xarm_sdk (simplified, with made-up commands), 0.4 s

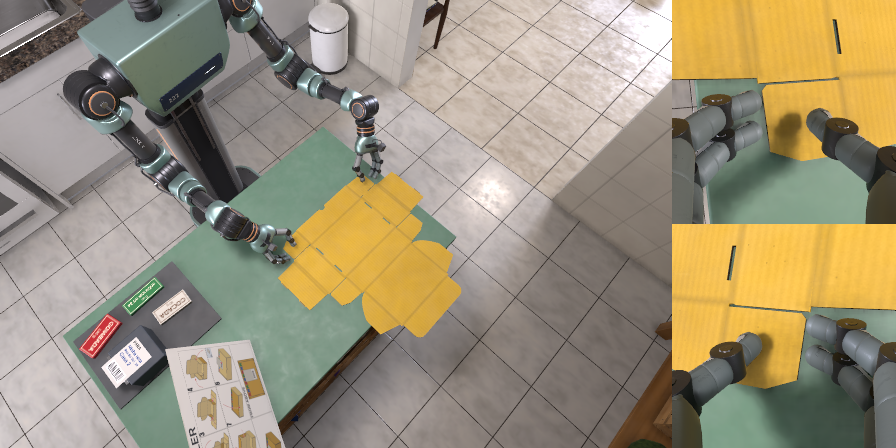R 578 -134 29, 48 35 -80, 13 -94 -33, 29, tips 0 -24 146, 12 23 147, -12 22 147. L 599 247 29, 44 -41 -80, -24 -91 33, 30, tips 0 24 146, 12 -23 147, -12 -23 146. Base. Camera 1003 -370 1251, -27 30 -91, 76 65 -1
right.set_servo_cartesian([577.9, -133.8, 28.6, -157.8, -30.0, -3.4])
right.set_gripper_position(198)
right.move_thumb(0.0, -23.9, 145.7)
right.move_index(11.5, 22.9, 146.5)
right.move_middle(-11.5, 22.3, 146.6)
left.set_servo_cartesian([599.4, 246.7, 28.5, 157.7, -30.1, -3.3])
left.set_gripper_position(201)
left.move_thumb(0.0, 24.2, 145.8)
left.move_index(11.5, -23.0, 146.8)
left.move_middle(-11.5, -22.6, 146.5)
base.move(0.0, 0.0, 0.0)

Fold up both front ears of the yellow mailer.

right.set_servo_cartesian([576.6, -133.3, 21.8, -157.7, -30.0, -3.4])
right.set_gripper_position(200)
right.move_thumb(0.0, -24.2, 145.8)
right.move_index(11.5, 23.2, 146.9)
right.move_middle(-11.5, 23.4, 147.0)
left.set_servo_cartesian([598.6, 245.7, 22.6, 158.2, -30.0, -3.5])
left.set_gripper_position(203)
left.move_index(11.5, -22.9, 146.9)
left.move_middle(-11.5, -22.9, 146.9)
